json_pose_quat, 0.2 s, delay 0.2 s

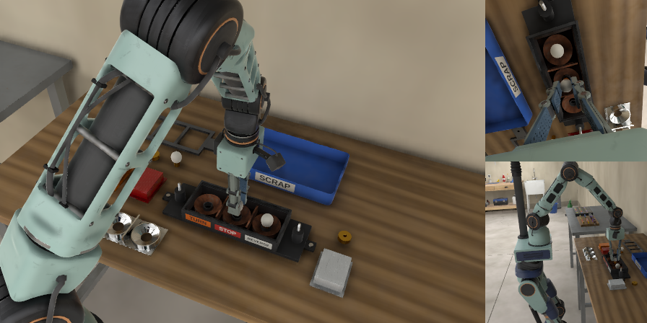R 481 -87 927, 1 1 -100, -100 1 -1, 23. Base. Camera -139 -317 1660, 69 25 -68, 38 -93 4
{"arm": {"position": [0.481, -0.087, 0.927], "rotation": [0.006, -0.703, 0.711, 0.001], "gripper": 0.023}, "base": [0.000, 0.000, 0.000]}

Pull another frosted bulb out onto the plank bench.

{"arm": {"position": [0.492, -0.072, 0.985], "gripper": 0.000}}
